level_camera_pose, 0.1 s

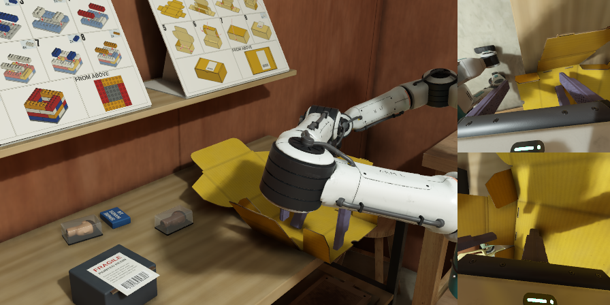R 171 602 1053, -38 82 -42, 55 57 61, 0. L 182 547 935, 1 98 18, -74 -11 66, 128. Base. Camera 618, 0 37 93, 100 -1 0
R543650513462582458555557561000 L546637484501598518426489566128 B500500500

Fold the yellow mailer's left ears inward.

R543654513463583459555556562000 L545637484501598518426489566128
